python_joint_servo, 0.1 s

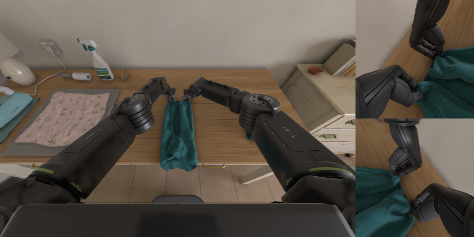R joints 71 11 -97 44 71 -37 21, 678 -60 816, -4 -2 -100, 93 38 -5, 0, tips 12 33 104, 19 42 105, 3 42 105, -11 38 103, -23 40 92. L joints 69 -11 -73 0 84 -38 -26, 691 39 814, -5 3 -100, -87 49 6, 0, tips 13 -27 104, 18 -40 105, 3 -40 106, -10 -38 103, -24 -40 92. Torso joints 743. Base. Head 0 54. Camera 126 -1 1403, 58 0 -81, 0 -100 0
right.servo_j([1.244, 0.185, -1.688, 0.765, 1.245, -0.643, 0.369])
right.gripper.move(0.000)
right.move_thumb(0.012, 0.033, 0.104)
right.move_index(0.019, 0.042, 0.105)
right.move_middle(0.003, 0.042, 0.105)
right.move_ring(-0.011, 0.038, 0.103)
right.move_little(-0.023, 0.040, 0.092)
left.servo_j([1.210, -0.195, -1.276, 0.008, 1.465, -0.666, -0.459])
left.gripper.move(0.000)
left.move_thumb(0.013, -0.027, 0.104)
left.move_index(0.018, -0.040, 0.105)
left.move_middle(0.003, -0.040, 0.106)
left.move_ring(-0.010, -0.038, 0.103)
left.move_little(-0.024, -0.040, 0.092)
torso.move(0.743)
base.move(0.000, 0.000, 0.000)
head.move(-0.002, 0.950)

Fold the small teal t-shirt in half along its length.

right.servo_j([1.243, 0.184, -1.685, 0.761, 1.249, -0.642, 0.362])
right.move_thumb(0.018, 0.068, 0.083)
right.move_index(0.015, 0.022, 0.095)
right.move_middle(0.004, 0.031, 0.099)
left.servo_j([1.202, -0.182, -1.283, 0.035, 1.457, -0.662, -0.442])
left.move_thumb(0.018, -0.064, 0.084)
left.move_index(0.014, -0.020, 0.094)
left.move_middle(0.005, -0.028, 0.099)
left.move_little(-0.023, -0.040, 0.092)
